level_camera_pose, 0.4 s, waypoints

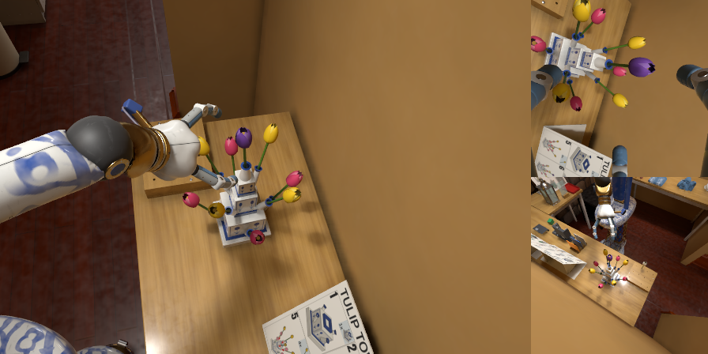R -53 581 391, 41 75 52, 87 -50 2, 120, tips 0 -68 147, 59 34 147, -59 34 146. Base. Camera 1794, 8 86 51, 100 -9 0
R487645348541575552587450502120t500500500i500500500m500500500 B500500500

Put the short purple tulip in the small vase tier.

done
